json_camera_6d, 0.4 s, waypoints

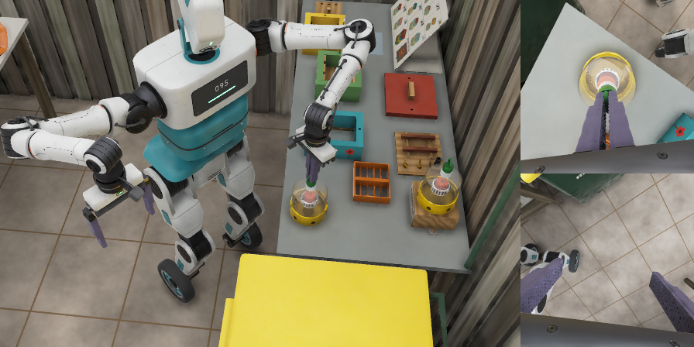R -324 125 1391, 1 63 78, -73 53 -42, 128. L 157 9 1750, 0 63 78, -58 -63 52, 6. Base. Camera 1549, -1 -63 -78
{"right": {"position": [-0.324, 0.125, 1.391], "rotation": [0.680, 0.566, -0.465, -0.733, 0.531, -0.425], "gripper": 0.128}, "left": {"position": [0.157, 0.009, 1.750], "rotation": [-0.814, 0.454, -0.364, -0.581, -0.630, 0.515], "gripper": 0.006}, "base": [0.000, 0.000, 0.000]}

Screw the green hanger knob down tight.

{"right": {"position": [-0.322, 0.126, 1.391], "rotation": [0.681, 0.567, -0.464, -0.733, 0.532, -0.425], "gripper": 0.128}, "left": {"position": [0.157, 0.018, 1.762], "rotation": [-0.958, -0.220, 0.183, 0.287, -0.745, 0.603], "gripper": 0.001}, "base": [0.000, 0.000, 0.000]}
